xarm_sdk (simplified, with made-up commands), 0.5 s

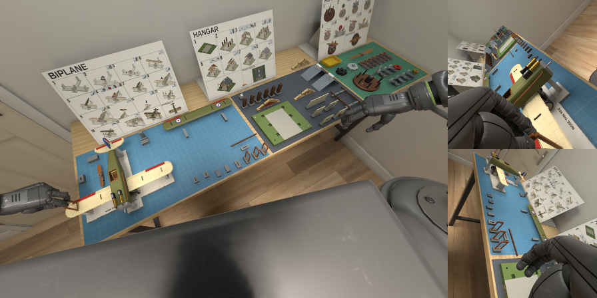R 300 -450 1045, 0 0 -100, 50 87 0, 50, tips 13 8 104, 20 70 105, 5 70 105, -8 34 55, -18 33 50. L 296 430 932, 8 -5 -100, -30 95 -7, 0, tips 12 -35 104, 21 -44 105, 5 -45 105, -8 -36 47, -18 -35 42. Base. Head -12 62. Camera 113 -15 1425, 46 -10 -88, -22 -98 0
right.set_servo_cartesian([300.1, -449.8, 1045.2, -179.8, -0.1, 150.0])
right.set_gripper_position(526)
right.move_thumb(12.6, 7.8, 104.2)
right.move_index(19.7, 70.1, 105.3)
right.move_middle(4.9, 70.4, 104.9)
right.move_ring(-8.0, 33.8, 55.5)
right.move_little(-18.0, 32.9, 49.9)
left.set_servo_cartesian([296.4, 429.8, 931.8, -175.9, 3.7, -162.4])
left.set_gripper_position(0)
left.move_thumb(12.2, -34.9, 104.1)
left.move_index(20.5, -44.1, 105.4)
left.move_middle(5.3, -45.4, 105.2)
left.move_ring(-8.5, -36.4, 46.9)
left.move_little(-18.0, -35.1, 42.5)
base.move(0.0, 0.0, 0.0)
head.move(-12.4, 61.8)

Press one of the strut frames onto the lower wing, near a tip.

right.set_servo_cartesian([299.8, -449.7, 1045.4, -179.7, -0.1, 150.0])
right.set_gripper_position(530)
right.move_thumb(12.5, 7.9, 104.2)
right.move_index(19.4, 70.6, 105.3)
right.move_middle(4.9, 70.3, 104.9)
right.move_ring(-8.0, 33.8, 54.7)
right.move_little(-17.9, 32.9, 50.0)
left.set_servo_cartesian([296.0, 429.8, 923.3, -176.0, 3.6, -162.4])
left.move_thumb(19.7, -73.1, 77.3)
left.move_index(13.8, -22.5, 93.5)
left.move_middle(3.7, -25.3, 92.2)
left.move_ring(-8.6, -36.6, 46.6)
left.move_little(-17.7, -35.1, 42.4)
